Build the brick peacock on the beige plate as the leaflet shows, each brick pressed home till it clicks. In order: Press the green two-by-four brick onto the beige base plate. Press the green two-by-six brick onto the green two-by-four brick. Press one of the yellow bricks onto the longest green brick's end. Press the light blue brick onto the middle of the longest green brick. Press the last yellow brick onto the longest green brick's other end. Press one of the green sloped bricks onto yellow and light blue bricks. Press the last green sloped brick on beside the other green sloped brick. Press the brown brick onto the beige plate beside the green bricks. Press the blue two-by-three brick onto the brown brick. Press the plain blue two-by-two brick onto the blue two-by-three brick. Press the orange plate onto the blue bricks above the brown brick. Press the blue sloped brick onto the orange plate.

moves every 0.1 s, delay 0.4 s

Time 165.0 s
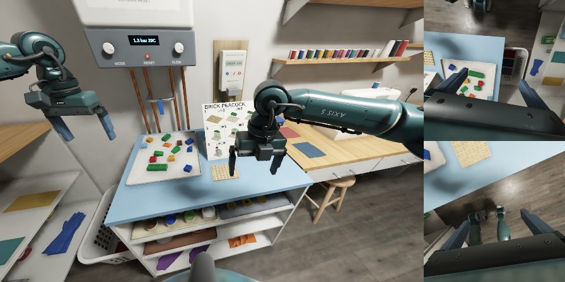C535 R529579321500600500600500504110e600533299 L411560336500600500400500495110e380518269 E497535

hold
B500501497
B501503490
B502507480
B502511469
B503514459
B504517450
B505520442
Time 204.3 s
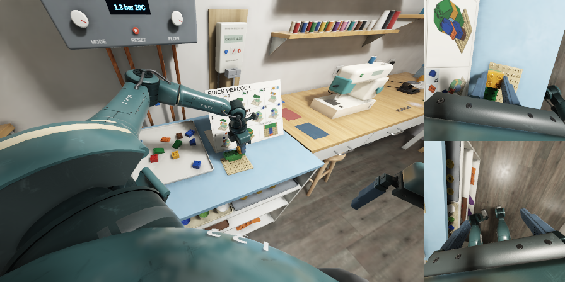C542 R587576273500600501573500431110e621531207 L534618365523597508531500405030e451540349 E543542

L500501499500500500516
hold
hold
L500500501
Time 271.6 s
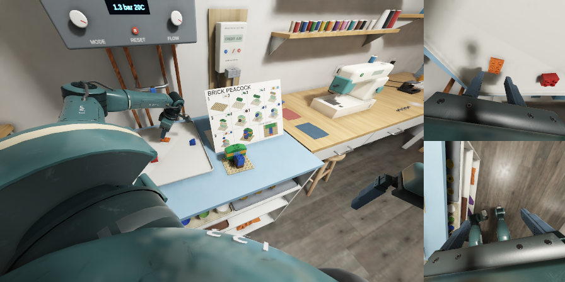C542 R587577273500600500573500431110e621530206 L436620395456590505488500401046e418544336 E543542

L494514501
L496507500
hold
L500500500
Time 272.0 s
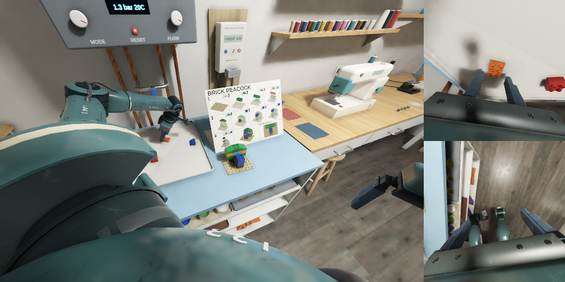C542 R587577273500600500573500431110e621530206 L434626395456590505488500401046e418544337 E543542

L501500500500500500460
L500500500500500500460
L500500500500500500460
L500500500500500500464
hold
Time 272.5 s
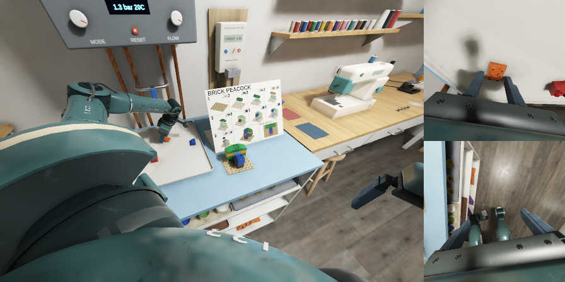C542 R587577273500600500573500431110e621530206 L432629395456590506488500401046e419545337 E543542

hold
L501498500
L506490499
L514480497
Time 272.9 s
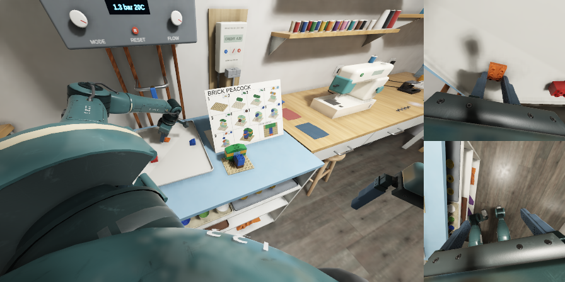C542 R587577273500600500573500431110e621530206 L432629395456590506488500401031e419545337 E543542

L526474492500503500500
L536472487500507500500
L543475483500511500500
L545479481500514500500
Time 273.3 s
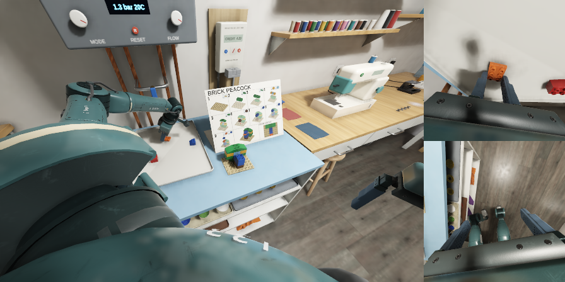C542 R587577273500600500573500431110e621530206 L434626395457590506488500401031e419544337 E543542

L547484479500516500500
L548487479500517501500
L549489478499518501500
L550490478499518500500e520495512
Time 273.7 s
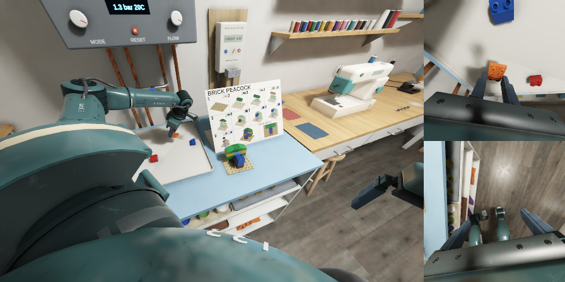C542 R587577273500600500573500431110e621530206 L450615389458590511476501403031e418543337 E543542

L549492477500518499500e523495512
L549494477500518500500e525496511
L548495477500519500500e528498511
L548495478499519500500e531497511
